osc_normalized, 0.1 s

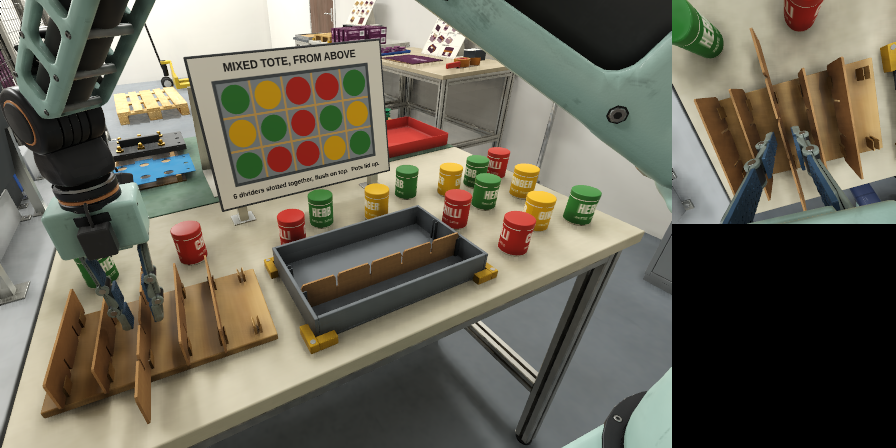R 506 367 58, 0 0 -100, 0 -100 0, 28. Base. Camera 36 242 436, 79 -31 -53, -38 -92 -4

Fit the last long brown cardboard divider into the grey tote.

[0.000, 0.000, 0.000, 0.000, 0.000, 0.000, 1.00, 0.000, 0.000, 0.000]
